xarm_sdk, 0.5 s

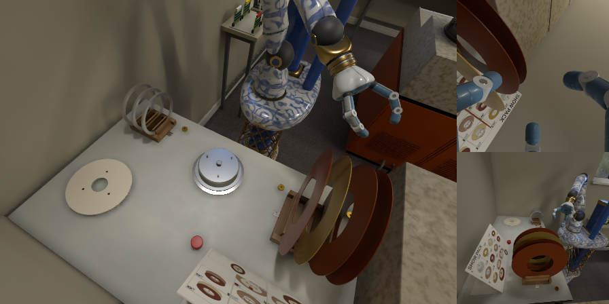R 406 330 451, 50 75 -42, 45 19 87, 74, tips 0 -45 147, 39 22 147, -39 22 147. Base. Camera 879 159 810, -53 -20 -82, -47 88 8
arm.set_servo_cartesian([405.7, 329.8, 450.8, 116.0, -14.4, 139.5])
arm.set_gripper_position(444)
arm.move_thumb(0.0, -45.3, 146.6)
arm.move_index(39.0, 22.0, 146.8)
arm.move_middle(-39.1, 22.4, 146.8)
base.move(0.0, 0.0, 0.0)

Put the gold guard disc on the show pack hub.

arm.set_servo_cartesian([401.7, 315.1, 431.9, 136.7, 4.4, 151.5])
arm.set_gripper_position(445)
arm.move_index(39.3, 22.1, 146.8)
arm.move_middle(-39.2, 22.0, 146.8)
